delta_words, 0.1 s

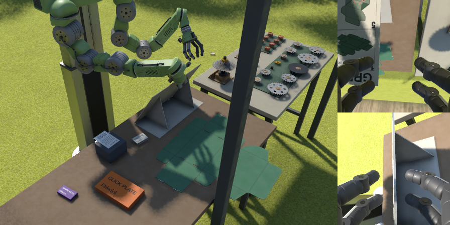R 57 959 1463, 6 72 69, 68 48 -56, 33, tips 18 -26 146, 18 23 145, -18 23 145, -18 -23 145. L 170 949 1704, 36 80 -47, 72 7 69, 53, tips 18 34 147, 18 -34 146, -18 -34 146, -18 34 146. Base. Camera 2002, 1 63 78, 100 -1 0

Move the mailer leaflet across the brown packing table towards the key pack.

R left 2 down 13 away 8 tipaway 0 close 1t500501501i500500501m500500501r500501501 L right 1 open 1i500500500m500500500r500500500 B500500500
